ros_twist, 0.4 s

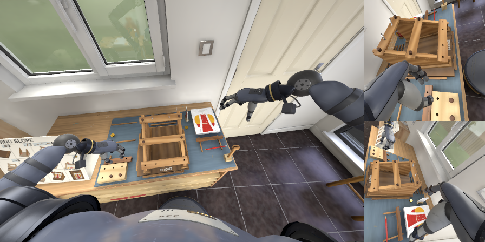R 495 -181 1172, 5 13 -99, 37 92 14, 96, tips 15 -12 123, 24 106 124, 7 107 125, -10 40 66, -22 39 60. L 317 368 950, -17 0 -99, -68 72 12, 34, tips 15 -22 125, 24 -71 125, 7 -71 125, -10 -40 66, -21 -39 60. Base. Head 6 52. Camera 125 8 1559, 61 6 -79, 11 -99 0

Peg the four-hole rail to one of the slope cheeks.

right_twist: {linear: {x: 0.000, y: 0.000, z: 0.000}, angular: {x: 0.00, y: 0.00, z: 0.00}}
right_gripper: {position: 0.096}
right_thumb: {thumb_x: 0.000, thumb_y: 0.000, thumb_z: 0.000}
right_index: {index_x: 0.000, index_y: 0.000, index_z: 0.000}
right_middle: {middle_x: 0.000, middle_y: 0.000, middle_z: 0.000}
right_ring: {ring_x: 0.000, ring_y: 0.000, ring_z: 0.000}
right_little: {little_x: 0.000, little_y: 0.000, little_z: 0.000}
left_twist: {linear: {x: -0.119, y: 0.115, z: -0.152}, angular: {x: -0.03, y: -0.32, z: -0.33}}
left_gripper: {position: 0.034}
left_thumb: {thumb_x: 0.000, thumb_y: 0.000, thumb_z: 0.000}
left_index: {index_x: 0.000, index_y: 0.000, index_z: 0.000}
left_middle: {middle_x: 0.000, middle_y: 0.000, middle_z: 0.000}
left_ring: {ring_x: 0.000, ring_y: 0.000, ring_z: 0.000}
left_little: {little_x: 0.000, little_y: 0.000, little_z: 0.000}
cmd_vel: {linear: {x: 0.000, y: 0.000}, angular: {z: 0.000}}
head: {pan: 0.00, tilt: 0.00}
